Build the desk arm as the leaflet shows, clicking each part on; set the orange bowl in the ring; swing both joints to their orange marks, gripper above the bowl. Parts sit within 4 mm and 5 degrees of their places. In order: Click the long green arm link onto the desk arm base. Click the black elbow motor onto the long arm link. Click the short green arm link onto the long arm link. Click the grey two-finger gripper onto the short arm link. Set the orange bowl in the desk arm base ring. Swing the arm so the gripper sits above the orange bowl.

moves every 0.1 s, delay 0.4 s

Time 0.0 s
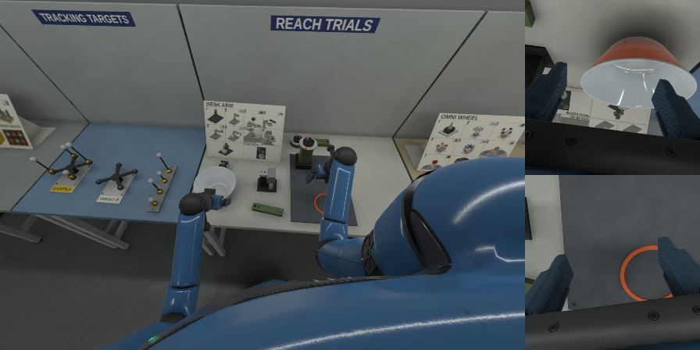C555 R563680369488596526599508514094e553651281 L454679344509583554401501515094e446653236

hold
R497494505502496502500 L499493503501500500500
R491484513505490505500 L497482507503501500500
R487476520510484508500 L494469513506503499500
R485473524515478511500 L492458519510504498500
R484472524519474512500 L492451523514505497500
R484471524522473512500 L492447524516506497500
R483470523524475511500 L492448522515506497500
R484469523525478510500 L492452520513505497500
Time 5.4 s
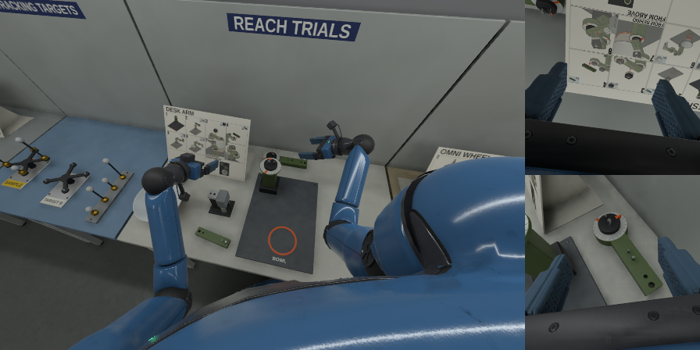C555 R548653392433557548558500581094e560645293 L446638363524557578404500529094e442648251

R500520500e500520500 L500520500e500520500
R500518500e500520500 L500518500e500520501
R500514500e501519502 L500514500e500519503
R500506500e501512502 L500507500e500512503
hold
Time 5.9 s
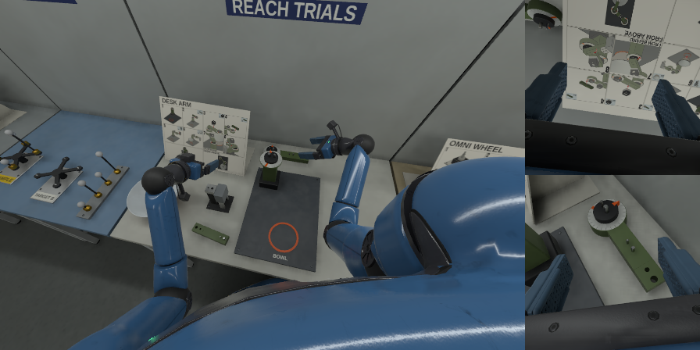C555 R548653392433557548558500581094e560645293 L446638363524557578404500529094e442648251

L500499499
hold
R500501499
R500501500500500500492
R501503503500498500500
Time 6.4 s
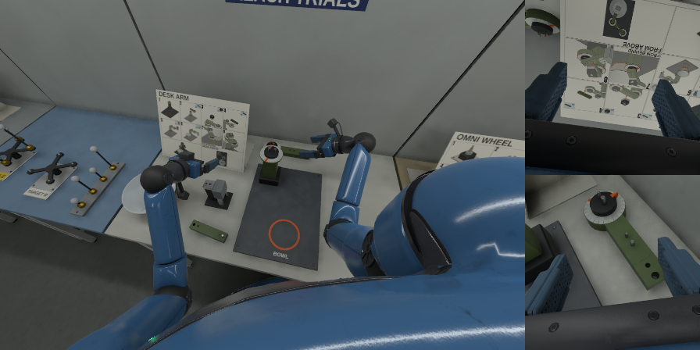C555 R548651392433557548558500581094e561645294 L446636363524557579404500529094e442648252

R502507508499494499481
R503512513499490498500
R504514514499486498488
R504514514499484497500
R504514514499483497500
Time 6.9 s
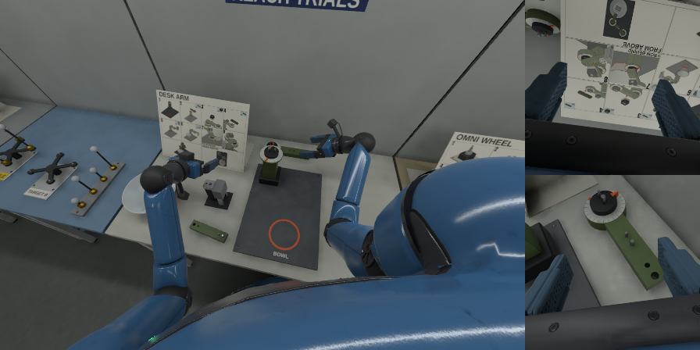C555 R548652393432557546556500583089e561645295 L446636363524557579404500529094e442648252

R504513512499485497500
R504510511499488498500
R503508509499492498500
R502506506500496499500
R501503503
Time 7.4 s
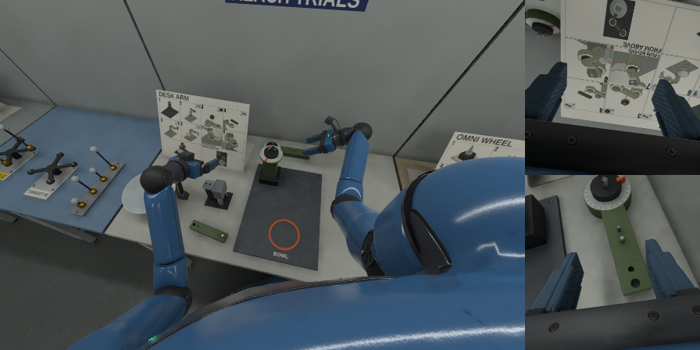C555 R550660401425561525531500595069e566635310 L446636363524557578404500529094e442648252

R501500501500500499500
hold
R500500500
hold
hold
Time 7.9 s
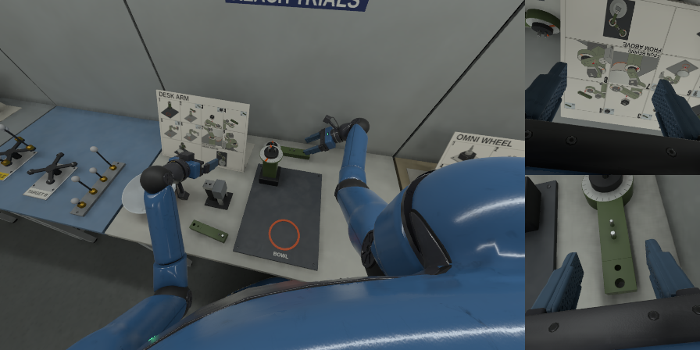C555 R551663405424563516521500598069e569627320 L446636363524557578404500529094e442648252

R497507501
R494516501
R492520502
R492520502500501500500
R493518502
R494515501500500500460
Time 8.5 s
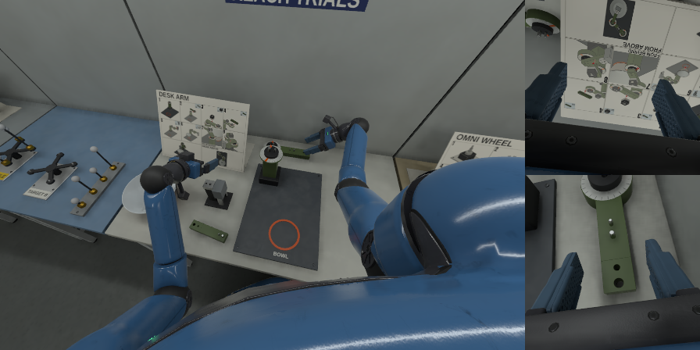C555 R551664405424563516521500598069e569626320 L446636363524557578404500529094e442648252

R496509501500500500460
R499504500500500500460
hold
R500499500500500500460
R500499500500501500460
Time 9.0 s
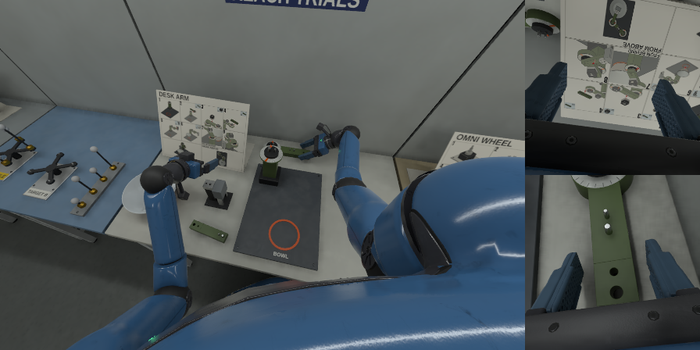C555 R547675406424563516521500598069e567626321 L446636363524557578404500529094e442648252

R500502499500500500490
R499501500500500500490
R499501500500500500490
hold
hold
